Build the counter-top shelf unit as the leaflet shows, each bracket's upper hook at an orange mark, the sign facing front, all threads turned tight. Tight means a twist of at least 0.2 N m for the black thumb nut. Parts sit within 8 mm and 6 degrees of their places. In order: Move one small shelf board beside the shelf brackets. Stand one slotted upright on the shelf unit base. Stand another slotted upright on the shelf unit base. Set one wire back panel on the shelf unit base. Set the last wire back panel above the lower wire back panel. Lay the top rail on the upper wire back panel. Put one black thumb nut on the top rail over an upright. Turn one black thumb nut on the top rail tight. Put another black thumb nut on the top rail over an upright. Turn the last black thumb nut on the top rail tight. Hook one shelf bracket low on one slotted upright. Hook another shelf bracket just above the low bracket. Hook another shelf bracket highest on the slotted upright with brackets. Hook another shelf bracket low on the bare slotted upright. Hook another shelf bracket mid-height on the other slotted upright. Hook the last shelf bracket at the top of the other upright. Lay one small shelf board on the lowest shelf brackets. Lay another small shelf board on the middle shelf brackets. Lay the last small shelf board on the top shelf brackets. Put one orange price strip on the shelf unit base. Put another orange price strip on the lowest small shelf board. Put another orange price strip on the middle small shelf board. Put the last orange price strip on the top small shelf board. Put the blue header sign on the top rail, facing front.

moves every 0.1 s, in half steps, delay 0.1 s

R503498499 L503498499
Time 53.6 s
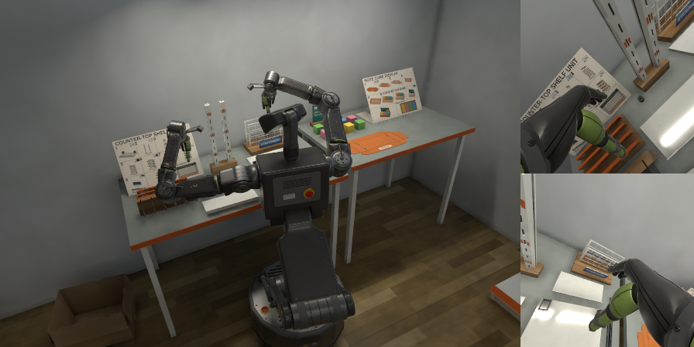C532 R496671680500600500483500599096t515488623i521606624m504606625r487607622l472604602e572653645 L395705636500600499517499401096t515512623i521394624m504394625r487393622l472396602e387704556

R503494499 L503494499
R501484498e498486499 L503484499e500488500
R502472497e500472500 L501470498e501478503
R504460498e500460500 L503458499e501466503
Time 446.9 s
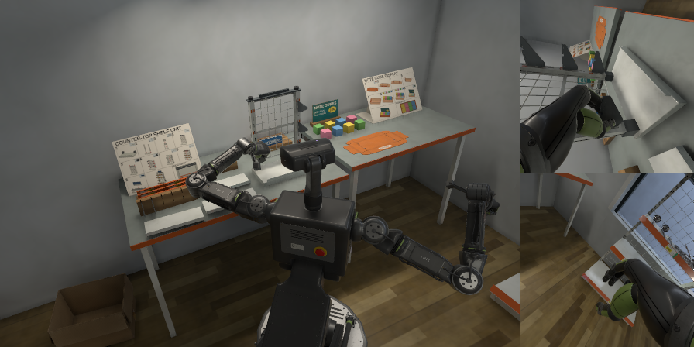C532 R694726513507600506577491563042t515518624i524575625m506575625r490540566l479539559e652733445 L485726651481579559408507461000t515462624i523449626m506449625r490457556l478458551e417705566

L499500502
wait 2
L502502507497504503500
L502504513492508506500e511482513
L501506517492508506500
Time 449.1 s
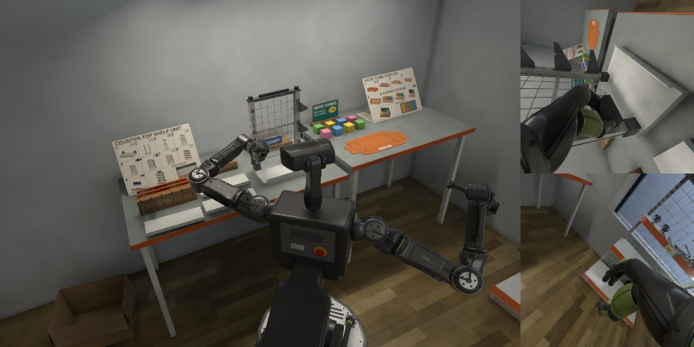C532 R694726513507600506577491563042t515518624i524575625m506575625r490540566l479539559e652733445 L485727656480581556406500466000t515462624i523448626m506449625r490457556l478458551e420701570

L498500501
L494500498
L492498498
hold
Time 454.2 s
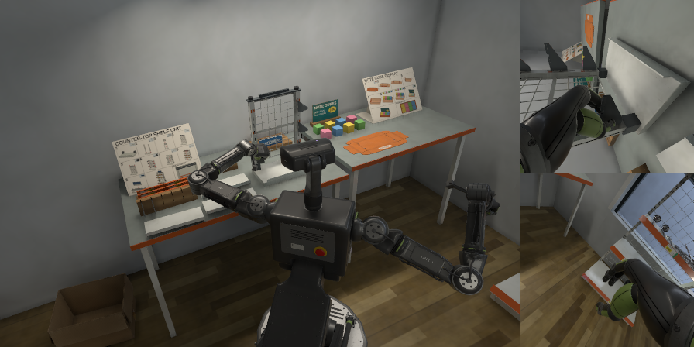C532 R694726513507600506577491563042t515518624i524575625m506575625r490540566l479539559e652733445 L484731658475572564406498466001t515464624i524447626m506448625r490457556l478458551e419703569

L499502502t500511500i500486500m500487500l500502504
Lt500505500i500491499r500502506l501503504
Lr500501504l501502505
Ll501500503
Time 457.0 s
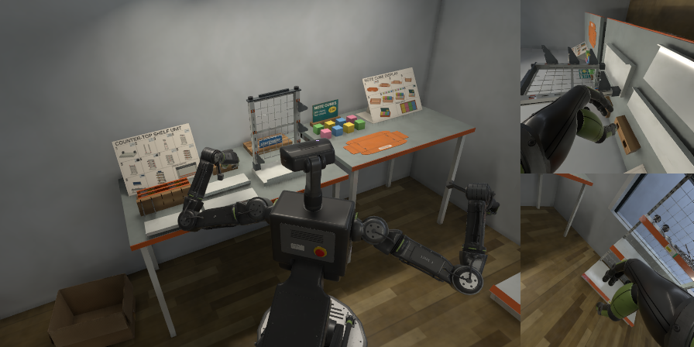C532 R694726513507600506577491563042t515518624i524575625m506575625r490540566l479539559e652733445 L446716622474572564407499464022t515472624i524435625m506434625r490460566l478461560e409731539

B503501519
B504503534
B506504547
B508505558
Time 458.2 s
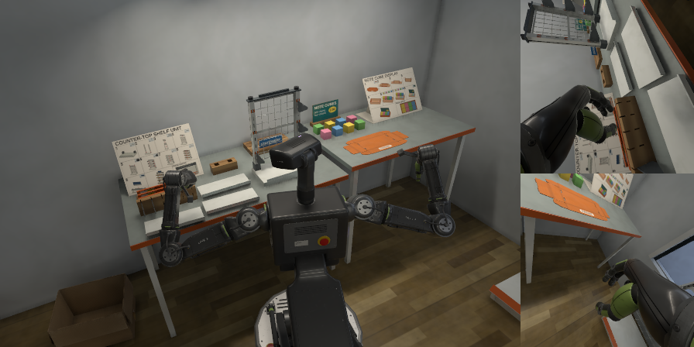C532 R663726598504600508538491592042t515518624i524575625m506575625r490540566l479539559e658733516 L393716575446572544435499424022t515472624i524435625m506434625r490460566l478461560e400732486

B503502523
hold
hold
hold
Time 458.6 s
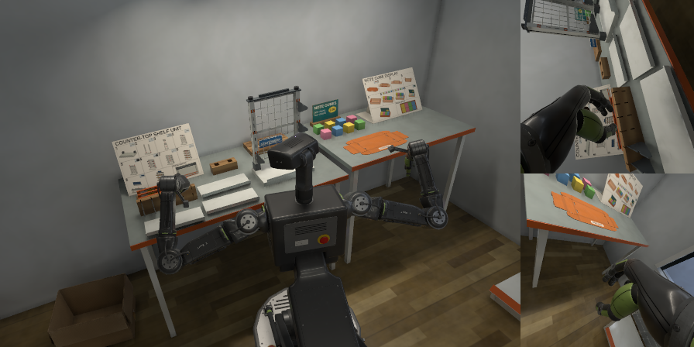C532 R660725602503600508536491593042t515518624i524575625m506575625r490540566l479539559e657733522 L391716572445572543437499422022t515472624i524435625m506434625r490460566l478461560e401732481

hold
hold
hold
hold
Le502488487
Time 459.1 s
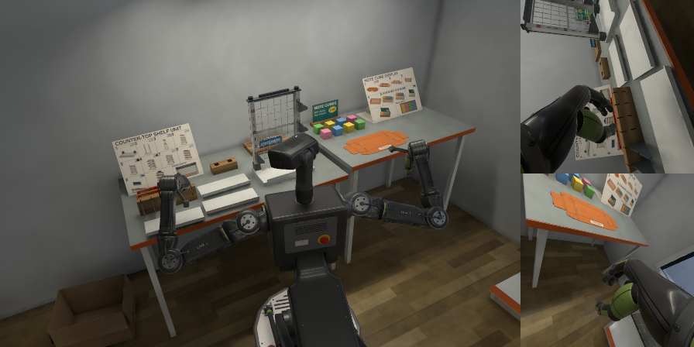C532 R660726602503600508536491593042t515518624i524575625m506575625r490540566l479539559e657733522 L391716572445572543437499422022t515472624i524435625m506434625r490460566l478461560e401731482

Le503482477
Le503480480
L499498501
hold
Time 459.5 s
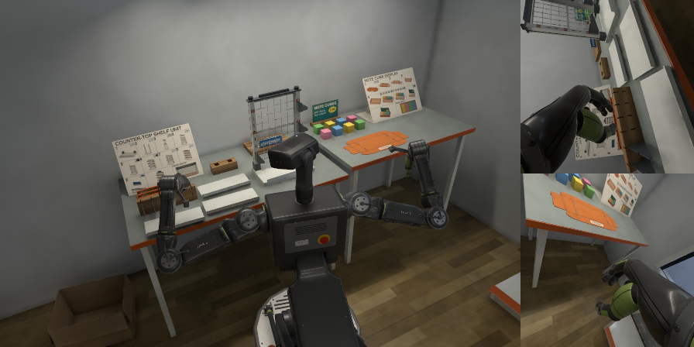C532 R660725602503600509536491593042t515518624i524575625m506575625r490540566l479539559e657733522 L391716572445572543437499422022t515472624i524435625m506434625r490460566l478461560e401728478

hold
hold
L480510502500506500500
L457522505501514501500
L436534506501524501500
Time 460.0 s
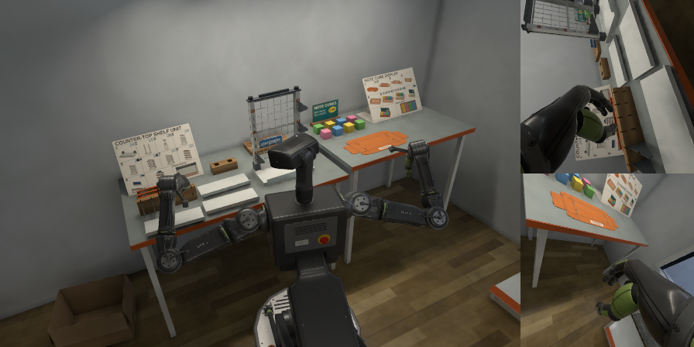C532 R660726602503600508536491593042t515518624i524575625m506575625r490540566l479539559e657733522 L388718572447572545435499424022t515472624i524435625m506434625r490460566l478461560e402729477

L421540507503530500500
L415546510501532499500
L415550512501532501500
L421552513503530503500
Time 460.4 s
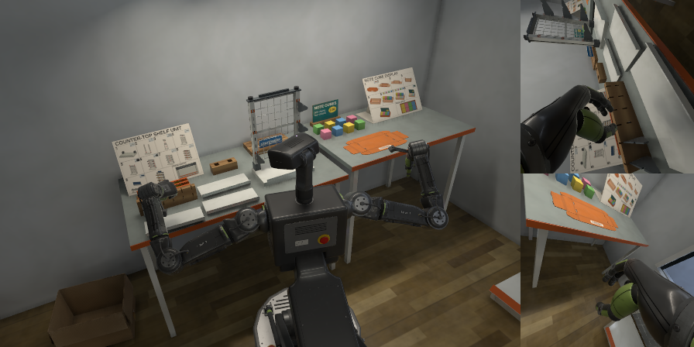C532 R660725602503600509536491593042t515518624i524575625m506575625r490540566l479539559e657733522 L370728575460572557418500443022t515472624i524435625m506434625r490460566l478461560e400727480

L429550513501528501500
L445542512501522501500
L462532509500516503500
L480518505500508503500
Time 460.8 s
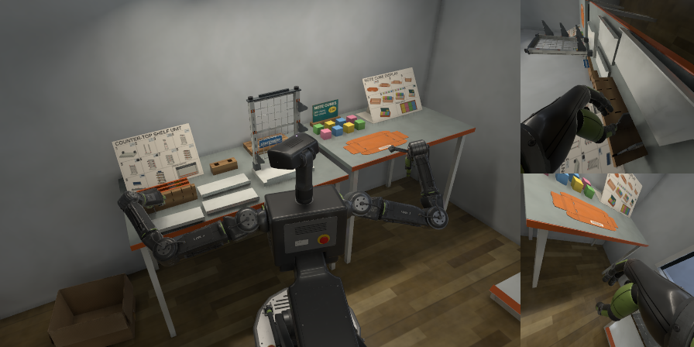C532 R660725602503600508536491593042t515518624i524575625m506575625r490540566l479539559e657733522 L358738577471571564409501458022t515472624i524435625m506434625r490460566l478461560e397722487

hold
L499498501500500500500
L500498500
hold
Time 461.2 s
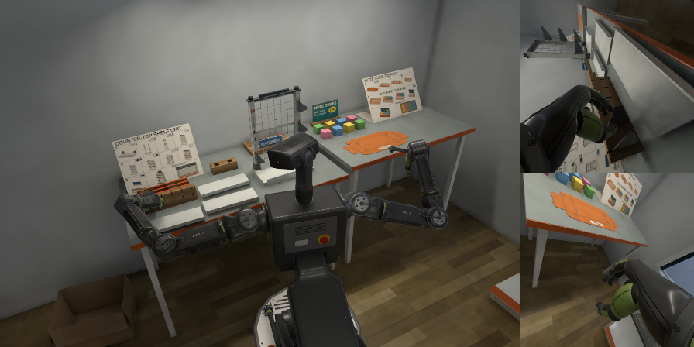C532 R660725602503600509536491593042t515518624i524575625m506575625r490540566l479539559e657733522 L357738577472571565409500460022t515472624i524435625m506434625r490460566l478461560e396721488

hold
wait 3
L503500503
hold
hold
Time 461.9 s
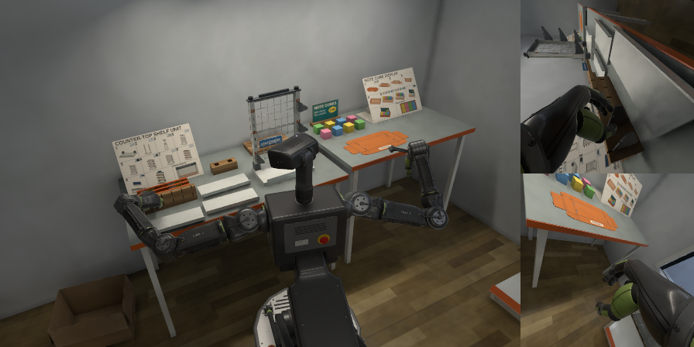C532 R660725602503600508536491593042t515518624i524575625m506575625r490540566l479539559e657733522 L357738577471571565409500459022t515472624i524435625m506434625r490460566l478461560e397721488

hold
L497508514499502501500
L494518525
L494524531499502501500
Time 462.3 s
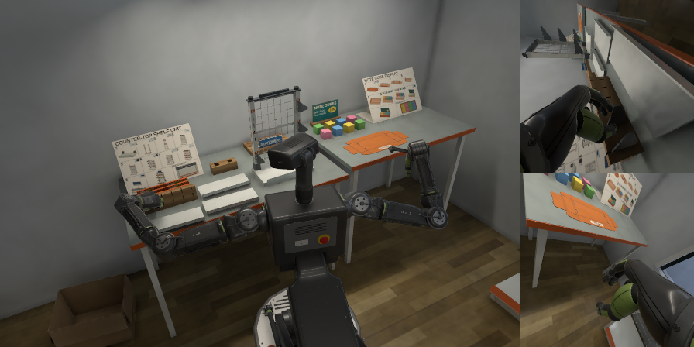C532 R660725602503600509536491593042t515518624i524575625m506575625r490540566l479539559e657733522 L357740580472571565408500460022t515472624i524435625m506434625r490460566l478461560e396720489

L492524530499502501500
L491522525
L494516520
L497510511
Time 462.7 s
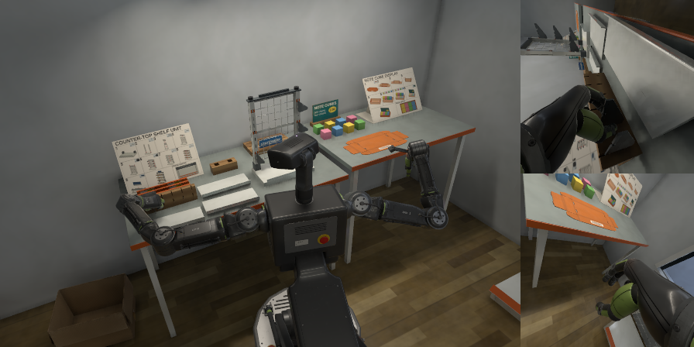C532 R660725602503600508536491593042t515518624i524575625m506575625r490540566l479539559e657733522 L355746585472571564408499461022t515472624i524435625m506434625r490460566l478461560e395716494

hold
hold
Lt500495500i500504500m500504500
hold
Lm500504500
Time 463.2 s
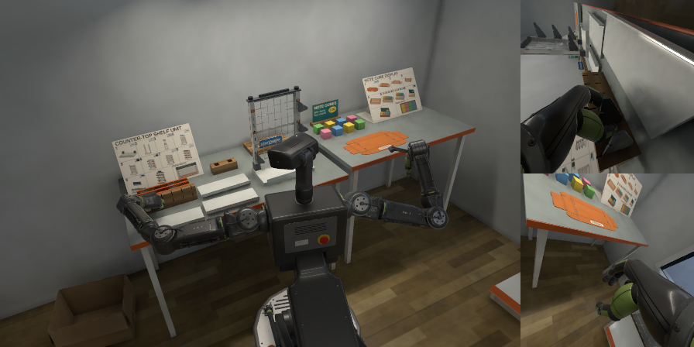C532 R660725602503600509536491593042t515518624i524575625m506575625r490540566l479539559e657733522 L355746585472571565408499461018t515470624i524436625m506436625r490460566l478461560e395716494

Lt500496500i500504500m500505500
Lt500496500i500504500
Lt500496500m500505500
Lt500496500i500504500m500505500
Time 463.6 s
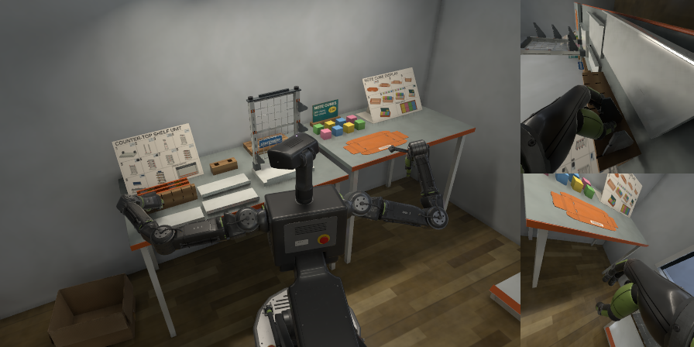C532 R660725602503600508536491593042t515518624i524575625m506575625r490540566l479539559e657733522 L355746585472571565408499461007t515464624i524442625m506442625r490460566l478461560e395716494

Lt500496500i500504500m500505500
Lt500496500i500504500m500505500
Lt500495500i500504500m500504500
Lt499500500i500505500m500500499
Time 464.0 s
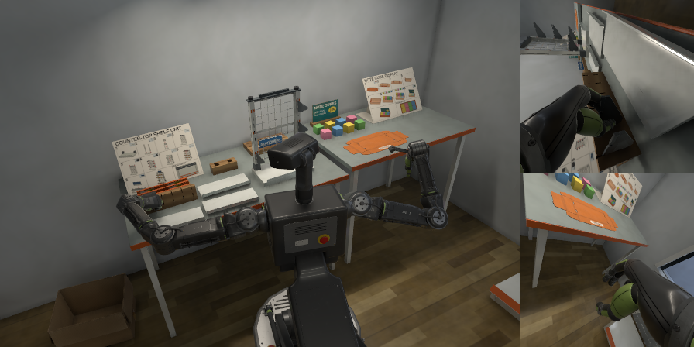C532 R660725602503600509536491593042t515518624i524575625m506575625r490540566l479539559e657733522 L355746585472571565408499461001t515462625i524445625m506446626r490460566l478461560e395716494

Lt500495499i499501500m500502499
Lt500491497i499502499m500504498r500499498l501500498
Lt501486495i498503498m500506498r500500497
Lm499506497l501499497
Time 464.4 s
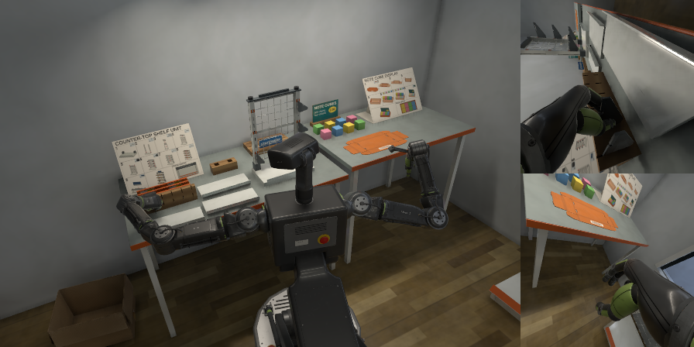C532 R660725602503600509536491593042t515518624i524575625m506575625r490540566l479539559e657733522 L355746585472571565408499461000t515461625i524446626m507447626r490460565l479461559e395716494

Lt501487496i499506498m499507497r500500497l501500497
L501496501r500500497
L501488499l500500498
L504480493r500500497l500500498
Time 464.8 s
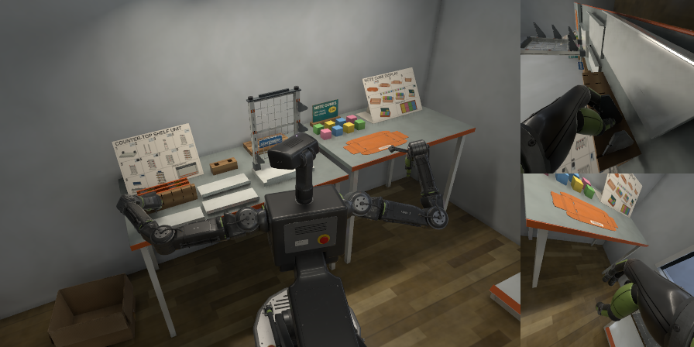C532 R660725602503600508536491593042t515518624i524575625m506575625r490540566l479539559e657733522 L355745585472571564408499461000t515460625i524446626m506447626r491460561l479461555e395716494

L512478478
L520480466t501487495r500500497l500499498
L534476475e510534470
L551468495
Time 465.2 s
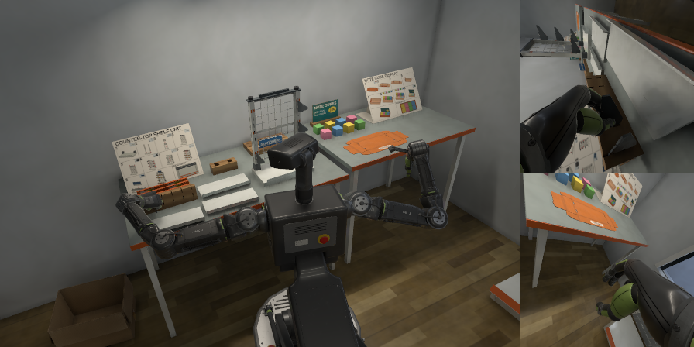C532 R660725602503600509536491593042t515518624i524575625m506575625r490540566l479539559e657733522 L358741580472571564408499461000t515460625i524446626m506447626r491460558l479460553e396721488

L570464521499500499500r499499499l500499498
L587464538497500497500
L594462546
L595462547499502496500r500499499l500499499
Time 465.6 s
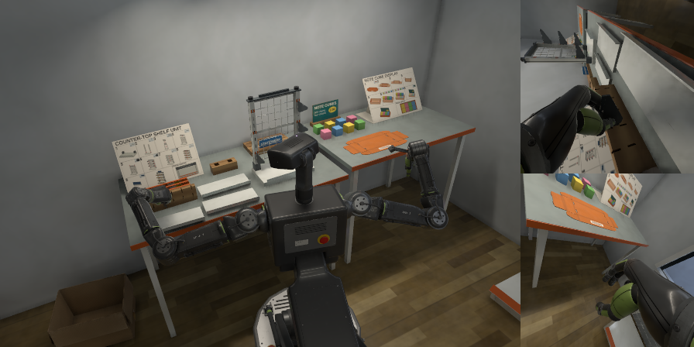C532 R660725602503600508536491593042t515518624i524575625m506575625r490540566l479539559e657733522 L377733586472572564408499460000t515460625i524446626m506447626r490459557l478459551e397722486

L592462547
L592462547499500496500
L594464549r500498499
L592464550497502497500
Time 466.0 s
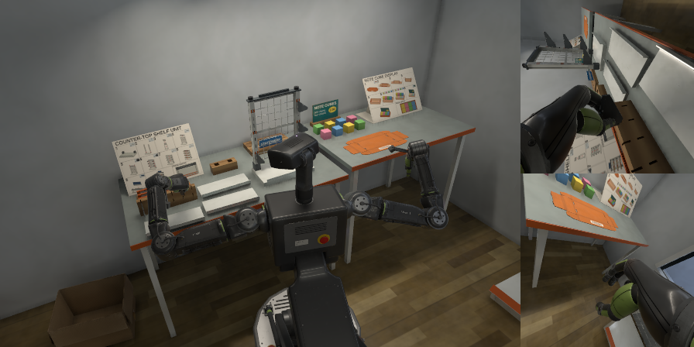C532 R660725602503600508536491593042t515518624i524575625m506575625r490540566l479539559e657733522 L397725596474573563408501460000t515460625i524446626m506447626r490458556l478458551e395717491

L589466553
L589468556499500496500
L589468558
L589468558500500497500
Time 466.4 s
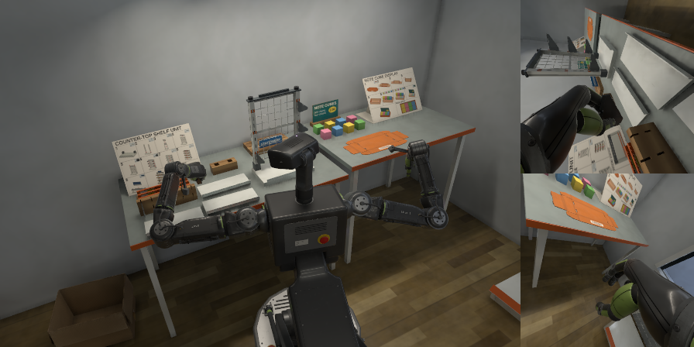C532 R660726602503600508536491593042t515518624i524575625m506575625r490540566l479539559e657733522 L414719606475575562408502461000t515460625i524446626m506447626r490457556l478458551e394708502

L587468558e504442565
L587468558500502497500e510438568
L587466558499500496500
L588470557
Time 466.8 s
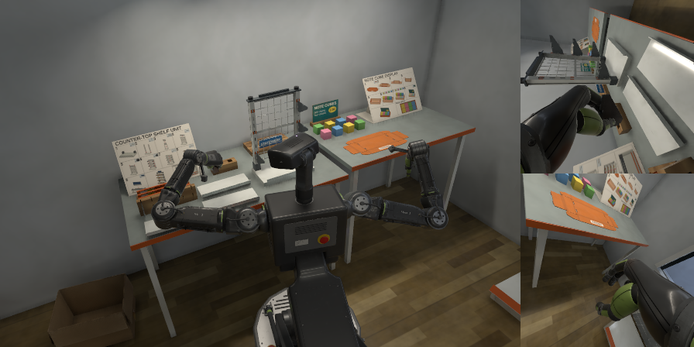C532 R660726602503600508536491593042t515518624i524575625m506575625r490540566l479539559e657733522 L436712620477576561408503461000t515460625i524446626m506447626r490457556l478458551e395695517

L588468557500500497500
L587468558
L587468558500502497500e544442574
L587468558499500496500
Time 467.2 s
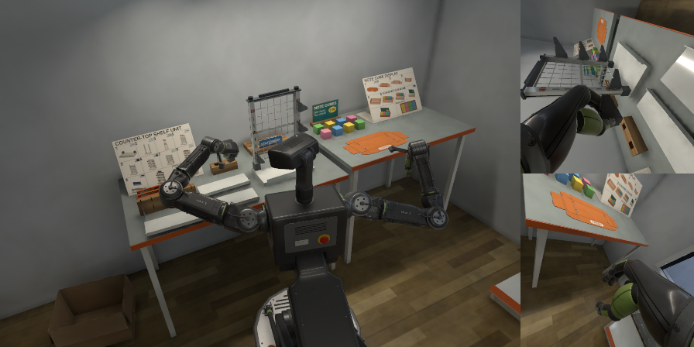C532 R660726602503600508536491593042t515518624i524575625m506575625r490540566l479539559e657733522 L453706631478577560408504461000t515460625i524446626m506447626r490457556l478458551e403683534

L587468555
L587470555499500499500
L584468555500502497500e567460566
L580470554
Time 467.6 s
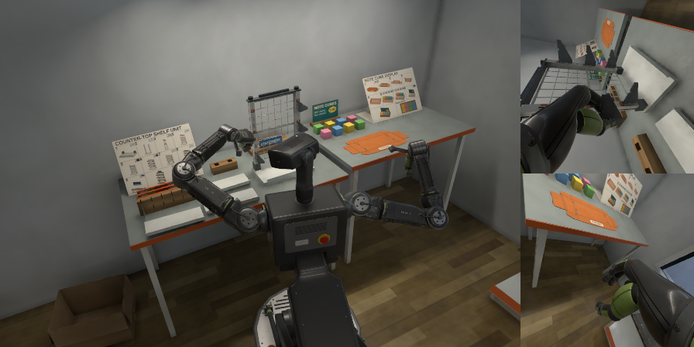C532 R660726602503600508536491593042t515518624i524575625m506575625r490540566l479539559e657733522 L475699645479578559408505461000t515460625i524446626m506447626r490457556l478458551e416674549

L563476542500500497500
L545484529
L521490516
L504494504
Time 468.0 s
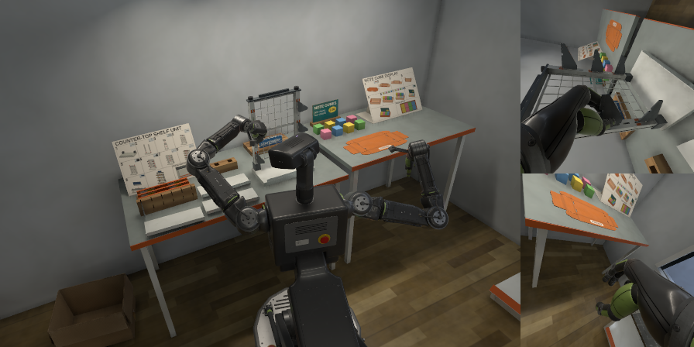C532 R660726602503600508536491593042t515518624i524575625m506575625r490540566l479539559e657733522 L486696651480579558408506461000t515460625i524446626m506447626r490457556l478458551e426671558

hold
hold
Lt502488496i498507497
hold
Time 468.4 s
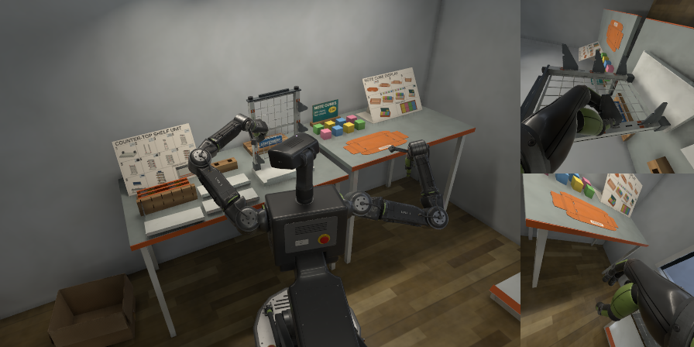C532 R660726602503600508536491593042t515518624i524575625m506575625r490540566l479539559e657733522 L486696652480579559408506461000t515460625i524446626m506447626r490457556l478458551e425671557

hold
hold
hold
L496498499
L494498497
